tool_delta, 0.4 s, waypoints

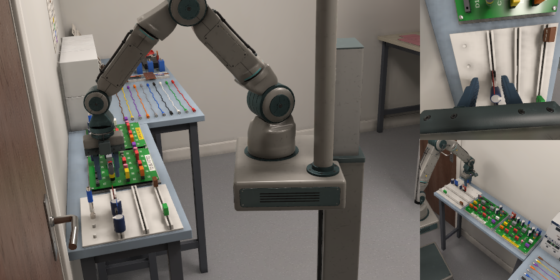R -332 612 1344, 0 100 0, 97 0 25, 40. Base. Camera 725, -2 36 93, 100 6 0

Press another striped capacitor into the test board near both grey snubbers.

R430507522500500500500 B500500500
